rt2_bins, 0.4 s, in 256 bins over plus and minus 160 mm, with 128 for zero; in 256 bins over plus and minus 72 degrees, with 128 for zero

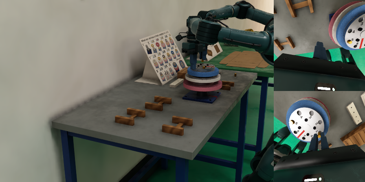R 460 -43 204, 1 1 -100, 86 -51 1, 11. L 443 150 200, 0 1 -100, -42 -91 -1, 0. Base. Camera -110 1698 620, 46 -83 -31, -88 -48 -3

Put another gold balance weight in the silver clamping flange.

0 128 127 128 128 128 128 255 128 128 128 128 128 128 255 128 128 128
